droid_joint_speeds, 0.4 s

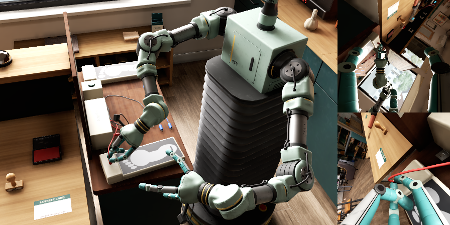R joints 89 5 -116 80 53 -75 -57, 694 17 91, 81 0 -59, -59 -4 -81, 17, tips 0 27 99, 7 6 148, -11 7 149. L joints 50 48 -26 73 -86 80 -20, 630 285 231, 44 -85 -28, 86 30 42, 142, tips 0 82 147, 71 -41 147, -71 -41 147. Torso joints 408. Base. Camera 955 855 1122, -38 -62 -68, -87 50 3

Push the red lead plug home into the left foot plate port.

[-0.02, 0.01, -0.01, 0.00, -0.02, 0.01, 0.01, 0.82, 0.000, 0.000, 0.000, 0.000, 0.000, 0.000, 0.000, 0.000, 0.000, 0.00, 0.00, 0.00, 0.00, 0.00, 0.00, 0.00, 0.00, 0.000, 0.000, 0.000, 0.000, 0.000, 0.000, 0.000, 0.000, 0.000, 0.000, 0.000, 0.000, 0.000]
